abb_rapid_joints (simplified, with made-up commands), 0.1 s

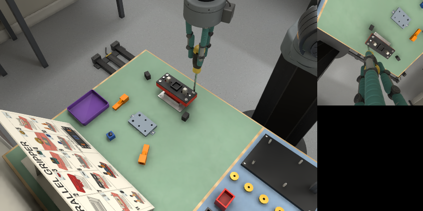R joints -1 62 9 118 -16 62 -156, 358 -244 241, 0 1 -100, 98 -20 0, 31. Torso joints 755. Base. Camera 840 80 809, -40 -41 -82, -69 73 -3
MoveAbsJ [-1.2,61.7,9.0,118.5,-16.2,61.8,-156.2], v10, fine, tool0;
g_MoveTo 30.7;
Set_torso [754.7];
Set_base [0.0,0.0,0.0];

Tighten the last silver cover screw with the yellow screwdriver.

MoveAbsJ [-3.8,64.8,10.6,117.5,-15.8,60.8,-128.4], v150, fine, tool0;
g_MoveTo 22.1;
